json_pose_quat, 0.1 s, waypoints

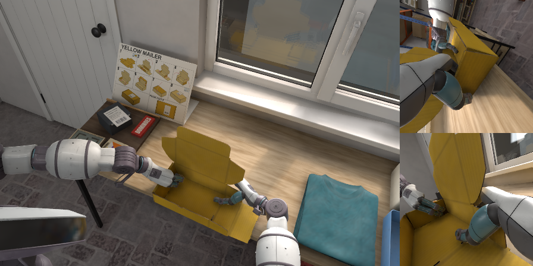R 754 -128 782, -26 79 -55, 81 49 33, 45, tips 31 27 152, 29 95 155, 6 91 155. L 727 79 789, 62 1 -78, 2 100 2, 22, tips 22 -41 151, 30 -85 154, 6 -82 153. Base. Camera 101 -323 1895, 61 27 -75, 43 -90 3
{"right": {"position": [0.754, -0.128, 0.782], "rotation": [0.323, -0.362, -0.802, -0.349], "gripper": 0.045, "thumb": [0.031, 0.027, 0.152], "index": [0.029, 0.095, 0.155], "middle": [0.006, 0.091, 0.155]}, "left": {"position": [0.727, 0.079, 0.789], "rotation": [0.331, 0.012, 0.943, 0.009], "gripper": 0.022, "thumb": [0.022, -0.041, 0.151], "index": [0.030, -0.085, 0.154], "middle": [0.006, -0.082, 0.153]}, "base": [0.000, 0.000, 0.000]}

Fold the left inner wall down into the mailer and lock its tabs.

{"right": {"position": [0.753, -0.128, 0.777], "rotation": [0.322, -0.362, -0.801, -0.352], "gripper": 0.051, "thumb": [0.021, 0.022, 0.153], "index": [0.030, 0.094, 0.154]}, "left": {"position": [0.727, 0.082, 0.788], "rotation": [0.332, -0.006, 0.942, -0.042], "gripper": 0.005, "thumb": [0.023, -0.053, 0.147], "index": [0.030, -0.069, 0.151], "middle": [0.006, -0.077, 0.152]}, "base": [0.000, 0.000, 0.001]}
